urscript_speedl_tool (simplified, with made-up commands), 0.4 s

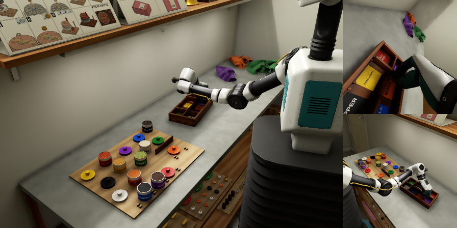R 164 733 1453, 26 96 -6, 47 -7 88, 2, tips 15 38 124, 24 54 126, 6 54 125, -10 43 56, -22 42 50. Base. Camera 792, -1 50 87, 100 1 0

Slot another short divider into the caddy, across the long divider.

speedl(in_tool([-0.002, -0.001, 0.006, 0.00, -0.01, 0.00]), a=5)
rq_move(255)
set_thumb([0.000, 0.000, 0.000])
set_index([0.000, 0.000, 0.000])
set_middle([0.000, 0.000, 0.000])
set_ring([0.000, 0.000, 0.000])
set_little([0.000, 0.000, 0.000])
set_base([0.000, 0.000, 0.000])
